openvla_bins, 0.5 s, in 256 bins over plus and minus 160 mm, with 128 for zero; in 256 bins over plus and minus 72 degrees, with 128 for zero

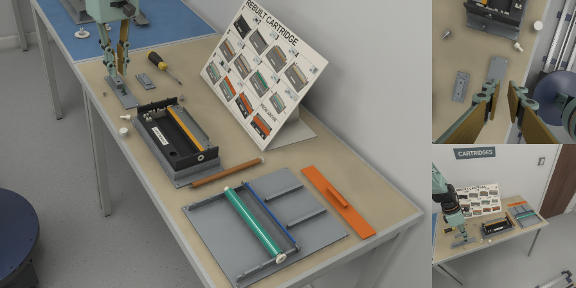R -290 -223 1284, -8 77 64, -78 35 -52, 18. Base. Camera 818, 8 -75 -66

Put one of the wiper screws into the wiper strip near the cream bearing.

90 126 159 122 172 165 26 128 128 128
